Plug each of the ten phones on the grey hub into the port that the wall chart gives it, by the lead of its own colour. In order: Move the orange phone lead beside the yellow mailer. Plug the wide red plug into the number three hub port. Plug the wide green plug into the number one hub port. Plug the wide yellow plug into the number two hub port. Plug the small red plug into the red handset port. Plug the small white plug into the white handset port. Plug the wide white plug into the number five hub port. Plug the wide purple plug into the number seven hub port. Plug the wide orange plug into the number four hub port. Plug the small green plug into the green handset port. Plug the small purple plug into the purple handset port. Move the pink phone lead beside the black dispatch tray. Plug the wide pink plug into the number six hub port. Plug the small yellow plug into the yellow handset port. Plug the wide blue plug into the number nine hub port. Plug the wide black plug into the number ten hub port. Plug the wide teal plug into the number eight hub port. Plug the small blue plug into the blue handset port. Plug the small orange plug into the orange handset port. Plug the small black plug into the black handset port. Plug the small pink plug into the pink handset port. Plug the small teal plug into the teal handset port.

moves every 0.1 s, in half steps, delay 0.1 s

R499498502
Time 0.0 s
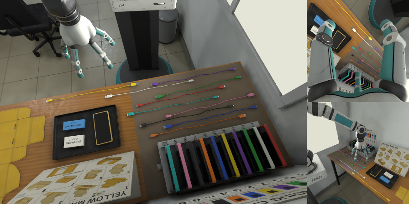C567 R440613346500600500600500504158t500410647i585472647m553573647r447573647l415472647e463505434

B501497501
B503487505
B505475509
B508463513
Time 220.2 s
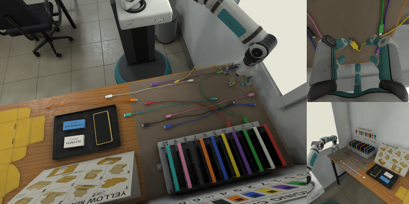C567 R607680363508599508571488569074t500455646i543486646m526536647r474536647l458486646e526597425

hold
hold
hold
R502512510500492498500
R510526516500486498500
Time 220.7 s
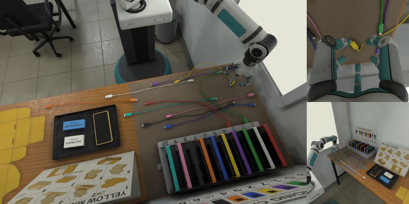C567 R607680363508599508572488569074t500455646i543486646m526536647r474536647l458486646e527597425

R510528516500486500500
R507522511500488500500
R502520508
R497520505
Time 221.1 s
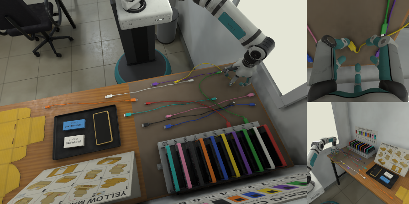C567 R609686366508599509565488575074t500455646i543486646m526536647r474536647l458486646e528600425

R497518503
R497516503
hold
Rt500499501
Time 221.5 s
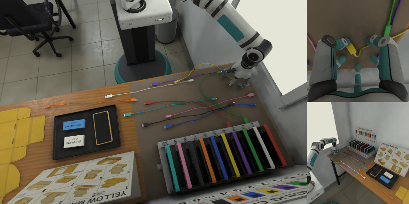C567 R609689366508599508564488576073t500456646i543486646m526536647r474536647l458486646e529601425

R499510504t500498502
hold
Ri499500500m499499500r501499500l501500500
R499514504t500502501i496501500m497496500r503497500l504501500
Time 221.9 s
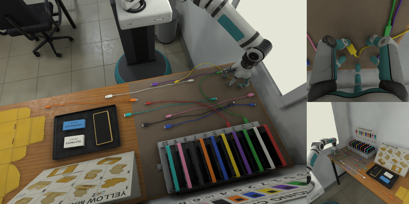C567 R609689366507599508565489576073t500457646i543486646m526536647r474536647l458486646e529601425

R499518502503502497500t500506500i493502500m495493499r505494500l507502500
R499518504503504497500t500509500i490503500m494491499r506492500l510503500
R501518506504504499500t500510501i489504500m493490500r507490500l511504500
R504516507504504499500t500510501i489504500m493491500r507490500l511504500
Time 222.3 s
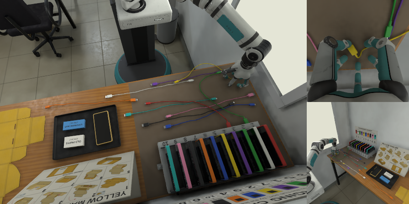C567 R608690365508599507566490574059t500461646i535488646m521529646r478530647l465488646e529601425

Rt500496501i489504500m493491500r507490500l511504500
R502516508503504497500i489504500m493491500r507490500l511504500
Ri488504500m493490500r507490500l512504500
R499516504504504499500i488504500m493490500r507490500l512504500
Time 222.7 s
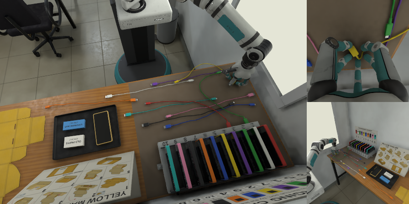C567 R609690365508600506569490572038t500463645i521493647m513518647r487518647l479493647e529601425

R499514504504504499500t500501501i497501498m498498498r502497498l503501498
R499514504504504499500t500506500i495502495m496495495r504495495l506502495
R499514504504504499500t500508499i495502495m495494494r504494494l508502494
R499514504503504497500t500507500
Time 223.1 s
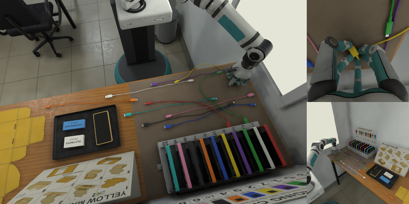C567 R609690365507600506571491570028t500465644i514496643m510513645r492512644l483496645e530602425

R501512506503504497500i497501499l506501497
R502512508504504499500m497496498r502497499
R502514508502504500500
R501514506501504498500
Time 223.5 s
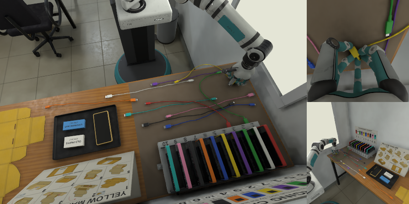C567 R610690364507600505573491568026t500466645i514496643m510512644r492510644l484497644e530603425

R501514506503504497500
R501514506504504499500
R501514506504504499500
R501514506503504497500
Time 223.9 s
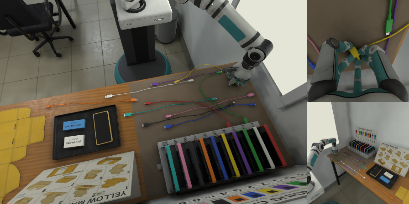C567 R610690364506600505575492565025t500467645i514496643m510512645r492510644l484497644e530603425

R501514506503504497500
R501514506501504498500
R501514506501504498500
hold
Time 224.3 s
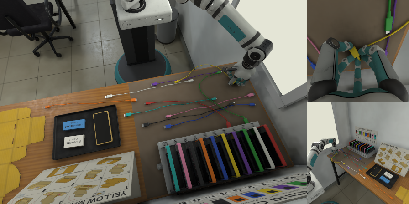C567 R610690364507600504578492563025t500467645i514497643m510512645r492510644l484497644e530603425

hold
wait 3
R498498500500500500500
hold
hold
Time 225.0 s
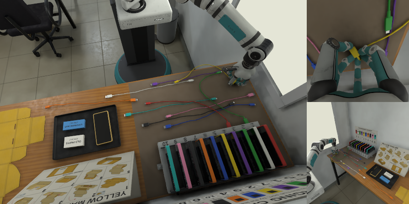C567 R610690364506600503578494563025t500467646i514497643m509512645r492510644l484497644e530603425

hold
hold
R498496500500500500500
hold
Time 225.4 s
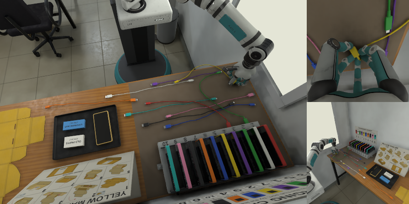C567 R610690364506600503578493563024t500467646i514497643m509512645r492510644l484497644e530602425

R497498503
Rt500505499i496500499m496496498r502498499l507500498
hold
hold
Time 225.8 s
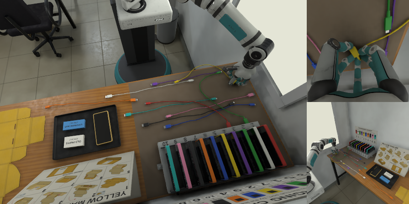C567 R610690364506600503578493563024t500467646i514497644m509512644r492510644l484497644e530602426

Rt500506498i495500498m496495497r503497498l507500497
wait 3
Rr503497498l508500497
Rt500503499i500499500m499500499r500501500l503498499
Rt500496500i513494502m508512501r491513502l489494501
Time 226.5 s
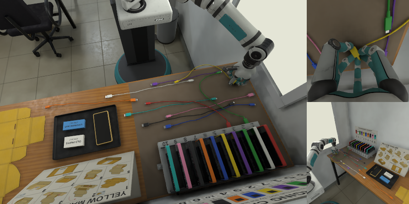C567 R610690364506600503578493563023t500468646i514497644m509511645r493509644l485497645e530602425

Rt500489501i526490503m516522502r483524503l476490502
Rt500488500i527490502m516523501r483525502l474490501
R499496502t500489501m512517501
Rt500494500i510497500
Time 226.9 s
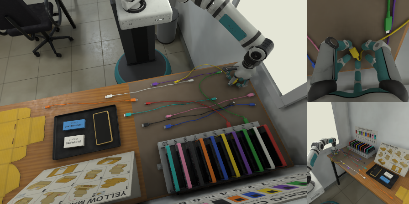C567 R610690364506600503578493563057t500460646i533489647m520528646r480528647l467490647e530602425

Rt500498500m502503500
Rt500501500r499501500
hold
hold
hold
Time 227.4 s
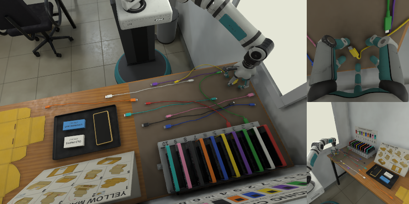C567 R610690364506600503578493563073t500455647i542486647m526536646r474536646l457486646e530602426

hold
R499502502502500500500
R499510504503500497500
hold
R499506504
R499504504
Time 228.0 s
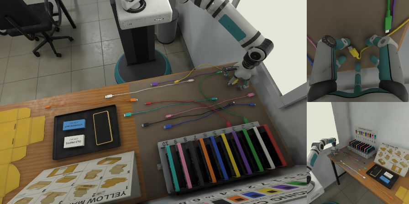C567 R610690364507600504578492562073t500456646i542486647m526536646r474536646l457486646e530602425

R499500504
R499492504503500497500
R497480503
R496462501
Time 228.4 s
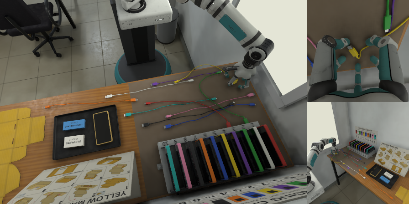C567 R611689365507600505578491562073t500455647i542486647m526536646r474536646l457486646e530602425

R497448503
R499460502
R499482502
hold
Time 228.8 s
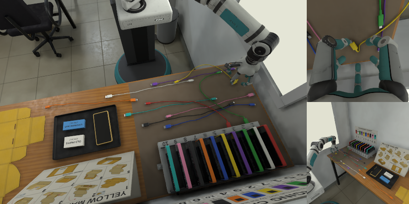C567 R610681365508600505578491562073t500455647i542486647m526536646r474536646l457486646e529599426

hold
R494492510498494500500
R491486521498484499500
R487480532497476497500
